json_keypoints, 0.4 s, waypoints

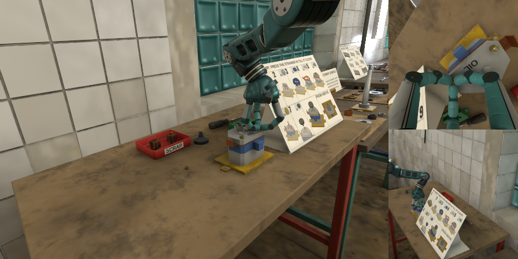R 515 -172 89, 0 0 -100, 92 38 0, 5, tips 0 -11 135, 9 5 135, -9 5 135. Base. Camera 67 351 346, 79 -51 -34, -56 -82 -8
{"arm": {"points": [515.1, -171.6, 208.5, 503.7, -176.8, 88.5, 527.2, -167.1, 88.5], "thumb": [0.0, -11.5, 134.9], "index": [9.2, 5.3, 134.6], "middle": [-9.4, 5.5, 134.8]}, "base": [0.0, 0.0, 0.000]}

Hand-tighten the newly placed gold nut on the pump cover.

{"arm": {"points": [515.3, -171.9, 209.5, 504.9, -183.1, 89.5, 525.8, -160.6, 89.5], "thumb": [0.0, -14.0, 135.2], "index": [11.2, 6.6, 135.0], "middle": [-11.6, 6.8, 135.1]}, "base": [-0.3, 0.0, 0.000]}
